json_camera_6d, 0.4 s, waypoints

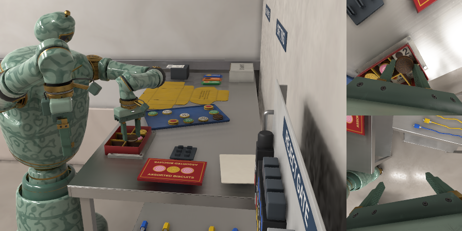R -266 63 944, 3 93 36, 26 34 -90, 110. L -161 78 1454, 3 94 35, -82 23 -53, 46. Base. Camera 651, -3 -94 -35
{"right": {"position": [-0.266, 0.063, 0.944], "rotation": [0.964, -0.124, 0.234, 0.263, 0.337, -0.904], "gripper": 0.110}, "left": {"position": [-0.161, 0.078, 1.454], "rotation": [0.574, 0.270, -0.773, -0.818, 0.225, -0.529], "gripper": 0.046}, "base": [0.000, 0.000, 0.000]}

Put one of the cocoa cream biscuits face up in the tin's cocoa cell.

{"right": {"position": [-0.266, 0.063, 0.944], "rotation": [0.964, -0.125, 0.234, 0.263, 0.337, -0.904], "gripper": 0.110}, "left": {"position": [-0.160, 0.085, 1.456], "rotation": [0.574, 0.268, -0.774, -0.819, 0.224, -0.529], "gripper": 0.044}, "base": [0.000, 0.000, 0.000]}
